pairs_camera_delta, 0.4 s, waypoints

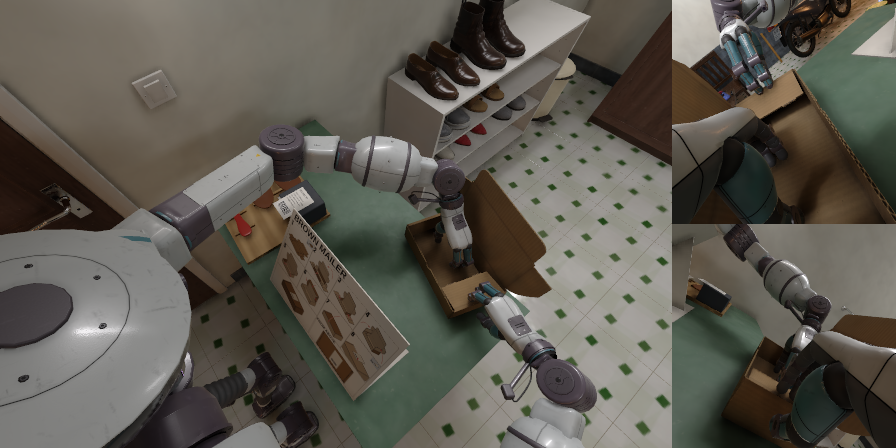R 377 220 835, -6 6 100, -28 -96 4, 31, tips 22 33 153, 30 84 155, 6 86 156. L 344 82 982, 8 51 86, -42 -77 49, 69, tips 21 -13 153, 30 -102 155, 6 -103 155. Base. Camera 1735, -7 -50 -86

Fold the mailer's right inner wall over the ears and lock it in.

R: position x=+0 y=-9 z=+8 rotation rx=-0.6 ry=-0.3 rz=+0.0 grip=+6 thumb thumb_x=+0 thumb_y=-3 thumb_z=+0 index index_x=+0 index_y=+2 index_z=-1 middle middle_x=+0 middle_y=+3 middle_z=+0 | L: position x=+0 y=+7 z=+16 rotation rx=+0.2 ry=-0.8 rz=+0.6 grip=-3 thumb thumb_x=+2 thumb_y=-3 thumb_z=+0 index index_x=+0 index_y=+0 index_z=+0 middle middle_x=+0 middle_y=-1 middle_z=+0 | base forward=+0 left=+0 turn_left=+0.0
